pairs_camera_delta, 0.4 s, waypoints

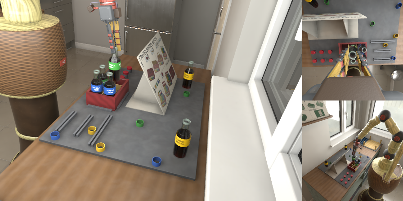R -161 -236 1036, 7 86 50, -23 50 -83, 25. Base. Camera 649, 9 -84 -53

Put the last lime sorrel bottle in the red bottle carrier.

position x=-5 y=+45 z=+28 rotation rx=+0.0 ry=+0.0 rz=+0.1 grip=-24 | base forward=+0 left=+0 turn_left=+0.0
